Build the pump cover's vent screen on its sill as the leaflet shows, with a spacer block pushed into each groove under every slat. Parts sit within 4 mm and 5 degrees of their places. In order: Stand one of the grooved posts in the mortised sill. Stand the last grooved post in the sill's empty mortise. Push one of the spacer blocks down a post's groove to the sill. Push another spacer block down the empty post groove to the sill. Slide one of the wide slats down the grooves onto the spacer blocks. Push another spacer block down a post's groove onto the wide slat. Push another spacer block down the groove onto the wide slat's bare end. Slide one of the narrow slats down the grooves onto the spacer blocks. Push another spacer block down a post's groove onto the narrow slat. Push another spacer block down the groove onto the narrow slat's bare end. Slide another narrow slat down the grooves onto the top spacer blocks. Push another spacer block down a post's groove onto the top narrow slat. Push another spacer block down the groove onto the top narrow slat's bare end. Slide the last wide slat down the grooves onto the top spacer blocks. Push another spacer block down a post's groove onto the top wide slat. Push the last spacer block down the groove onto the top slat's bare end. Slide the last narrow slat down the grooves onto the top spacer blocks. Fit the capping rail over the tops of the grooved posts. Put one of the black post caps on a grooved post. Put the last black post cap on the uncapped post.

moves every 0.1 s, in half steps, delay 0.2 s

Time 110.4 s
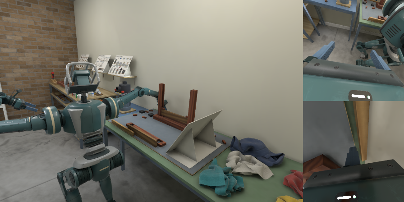C515 R548644669551586492568466565000e474578618 L282603543566551555564501423110e271602448

R524498531528500477500
R519500525522498482500
R512506516514498488500
R506514508508500494500
R503522503
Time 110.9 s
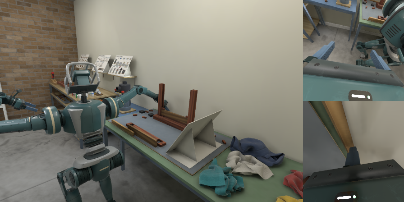C515 R554644677567573513557438554000e470574619 L282603543566551555564501423110e271602448

R502520501
R500512500
hold
hold
R498506499
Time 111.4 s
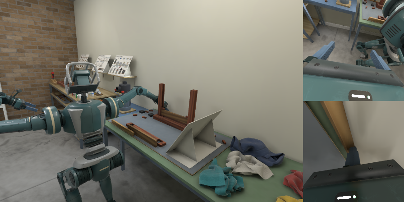C515 R554647678569571515556436552000e470577621 L282603543566551555564501423110e271602448

R497508501
R492508504
R487508508501498503500
R479508512503496505500
R471510518505496506500
R466510523505494506500
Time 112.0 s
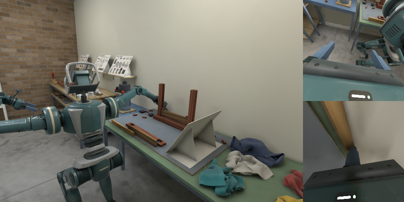C515 R553647679568571516555435552000e469576622 L282603543566551555564501423110e271602448

R461510525504492508500
R455510530506492508500
R454510534508492509500
R454510540507492511500
R455510545507492511500
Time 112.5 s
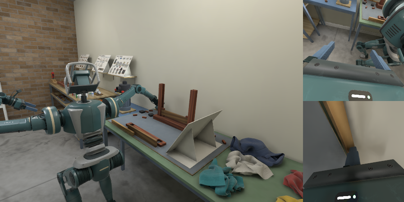C515 R543648686564573524555435552000e466573622 L282603543566551555564501423110e271602448

R454510546508490509500
R456510547508490509500
R456510547507490511500
R456510547507490511500
R456510547508490509500
